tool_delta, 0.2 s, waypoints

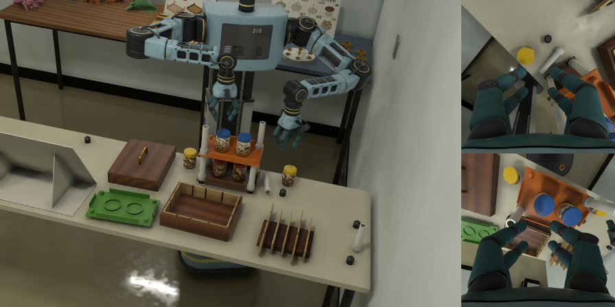R 56 943 1617, 0 100 0, 99 0 16, 34, tips 19 -25 131, 19 25 131, -19 25 131, -19 -25 131. L 303 1051 1628, 0 100 0, -80 0 -60, 34, tips 18 25 131, 19 -25 131, -19 -25 131, -19 25 131. Base. Camera 1247, 5 56 82, 100 -9 0

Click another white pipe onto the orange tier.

R502500500501501500501t500500500i500501500m500499500r500500500 L505510515498500510499t500500500i500500500m500500500r500500500 B500500500
